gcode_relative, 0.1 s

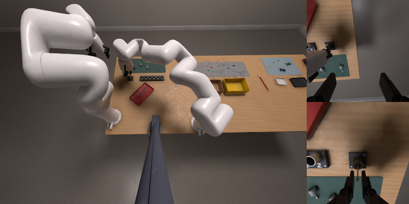R 442 257 68, 0 0 -100, -10 100 0, 16. L 443 419 230, 0 0 -100, 0 100 0, 89. Camera -103 5 783, 37 3 -93, 8 -100 0

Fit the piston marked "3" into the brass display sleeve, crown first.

T1 G91 G1 X0.0 Y0.0 Z0.0 A0.0 B0.0 C0.0 S26.0
